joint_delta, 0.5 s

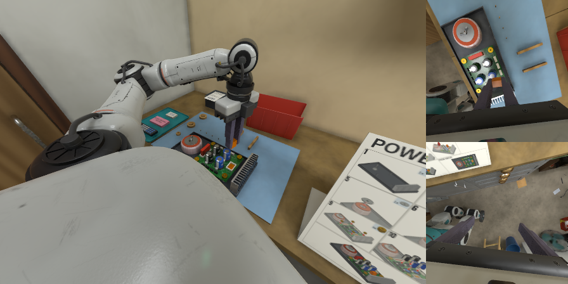R joints 30 116 -7 120 123 -100 24, 275 -416 216, 0 0 -100, 0 -100 0, 128. L joints 89 74 -72 120 -82 105 -36, 367 341 112, 0 1 -100, 99 14 0, 25. Torso joints 364. Base. Head 58 42. Camera 115 71 440, 40 63 -67, 84 -54 0

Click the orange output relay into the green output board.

L482496450587477437717475 B500500500 E499500
